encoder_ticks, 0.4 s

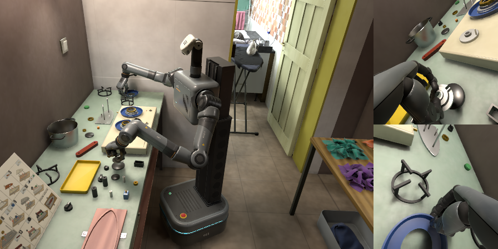R joints -22 60 43 84 77 -90 -51, 291 -702 857, -24 -10 -96, 90 34 -26, 0, tips 16 42 122, 24 54 124, 6 53 124, -13 40 60. L joints 25 38 -17 114 59 -83 -12, 562 149 892, -1 -1 -100, -60 80 0, 7, tips 17 -29 109, 25 -59 110, 6 -45 63, -14 -43 56. Torso joints 598. Base. Camera 770 1313 1762, -40 -77 -50, -90 44 4
1799,2728,2534,3004,2926,1020,1470,0,16,42,122,24,54,124,6,53,124,-13,40,60,2335,2475,1854,3342,2719,1105,1915,7,17,-29,109,25,-59,110,6,-45,63,-14,-43,56,598,0,0,2048

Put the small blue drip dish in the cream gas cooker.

1786,2743,2589,3141,2951,947,1599,0,26,86,91,22,28,109,6,29,108,-13,42,57,2335,2475,1855,3342,2719,1105,1915,0,19,-40,104,24,-50,104,6,-45,64,-13,-43,56,598,0,0,2048
